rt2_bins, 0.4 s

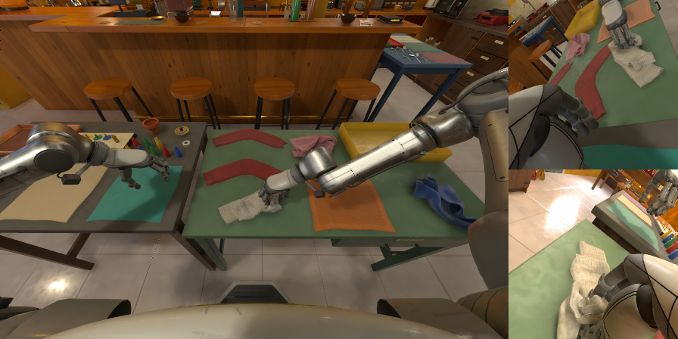R 451 -70 828, 0 6 -100, -3 100 6, 14, tips 17 40 133, 25 68 134, 6 70 135, -12 67 131. L 461 343 940, 0 0 -100, -50 87 0, 69, tips 12 -8 134, 25 -94 135, 7 -93 135, -11 -94 131. Base. Head 0 50. Camera 130 2 1396, 64 0 -77, 0 -100 0

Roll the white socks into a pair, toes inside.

0 128 131 156 151 128 128 229 129 129 128 128 127 128 128 128 128 128 127 128 128 128 128 128 128 128 85 128 128 128 128 128 128 128 128 128 128 128 128 128 128 128 128 128
